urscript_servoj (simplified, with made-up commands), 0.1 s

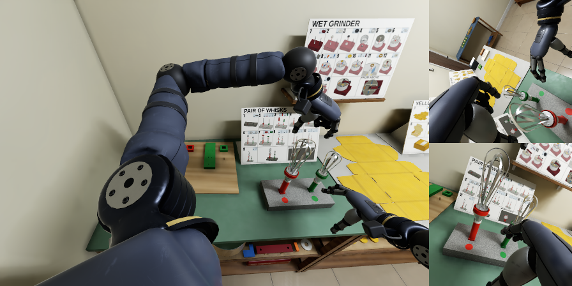R joints 61 21 -74 94 -117 44 -159, 522 111 189, -8 36 -93, 62 75 23, 96, tips 15 -12 123, 21 106 124, 4 106 125, -13 107 122, -28 104 102. L joints 107 68 -91 112 89 -64 -3, 535 273 375, 18 18 -97, -70 71 0, 50, tips 15 -2 125, 15 -91 126, 6 -43 74, -10 -41 64, -22 -39 59. Torso joints 741. Base. Head 61 42. Camera 90 74 680, 36 65 -67, 88 -48 0
right: servoj([1.0718, 0.3628, -1.2844, 1.6342, -2.0340, 0.7596, -2.7778])
right: rq_move(0)
right: set_thumb([0.015, -0.012, 0.123])
right: set_index([0.021, 0.106, 0.124])
right: set_middle([0.004, 0.106, 0.125])
right: set_ring([-0.013, 0.107, 0.122])
right: set_little([-0.028, 0.104, 0.102])
left: servoj([1.8740, 1.1798, -1.5965, 1.9472, 1.5453, -1.1094, -0.0589])
left: rq_move(122)
left: set_thumb([0.015, -0.002, 0.125])
left: set_index([0.015, -0.091, 0.126])
left: set_middle([0.006, -0.043, 0.074])
left: set_ring([-0.010, -0.041, 0.064])
left: set_little([-0.022, -0.039, 0.059])
set_torso([0.741])
set_base([0.000, 0.000, 0.0000])
set_head([1.0693, 0.7292])

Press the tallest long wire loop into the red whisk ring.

right: servoj([1.0720, 0.3621, -1.2846, 1.6332, -2.0338, 0.7596, -2.7780])
left: servoj([1.9306, 1.1463, -1.5418, 1.8911, 1.6135, -1.2041, -0.0828])
left: rq_move(120)
left: set_ring([-0.010, -0.041, 0.065])
set_base([0.000, 0.000, 0.0003])
